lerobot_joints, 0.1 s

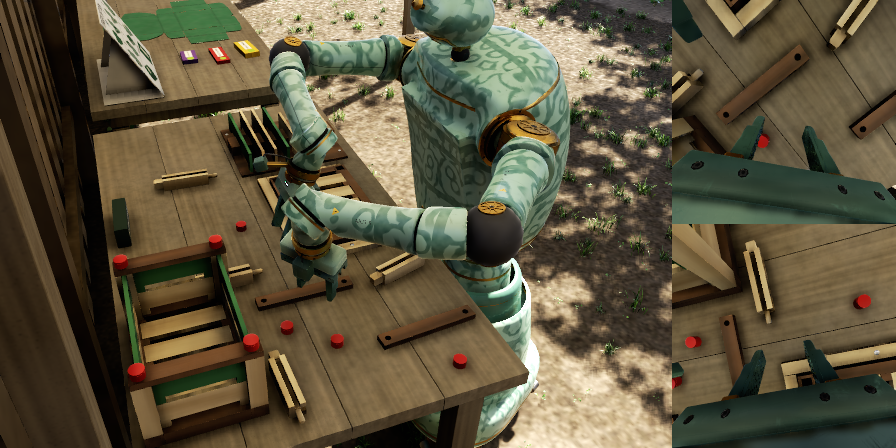R joints 113 4 -102 94 -130 93 -116, 527 51 84, 35 1 -94, 2 -100 0, 54. L joints 113 52 -103 100 135 -94 -67, 514 238 77, -10 -20 -97, -64 76 -9, 54. Torso joints 217. Base. Camera 783 1093 869, -27 -76 -59, -94 34 0
{"right_j1.pos": 113.5, "right_j2.pos": 3.6, "right_j3.pos": -101.9, "right_j4.pos": 93.8, "right_j5.pos": -130.0, "right_j6.pos": 93.1, "right_j7.pos": -116.1, "right_grip.pos": 49, "left_j1.pos": 112.8, "left_j2.pos": 51.8, "left_j3.pos": -103.2, "left_j4.pos": 100.0, "left_j5.pos": 135.1, "left_j6.pos": -94.3, "left_j7.pos": -66.8, "left_grip.pos": 49, "t1.pos": 216.9, "forward.pos": 0.0, "left.pos": 0.0, "turn_left.pos": 0.0}

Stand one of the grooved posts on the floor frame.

{"right_j1.pos": 113.6, "right_j2.pos": 3.2, "right_j3.pos": -101.9, "right_j4.pos": 92.8, "right_j5.pos": -129.8, "right_j6.pos": 93.1, "right_j7.pos": -116.7, "right_grip.pos": 49, "left_j1.pos": 112.8, "left_j2.pos": 51.8, "left_j3.pos": -103.2, "left_j4.pos": 99.9, "left_j5.pos": 135.1, "left_j6.pos": -94.3, "left_j7.pos": -66.9, "left_grip.pos": 49, "t1.pos": 216.9, "forward.pos": 0.0, "left.pos": 0.0, "turn_left.pos": 0.0}
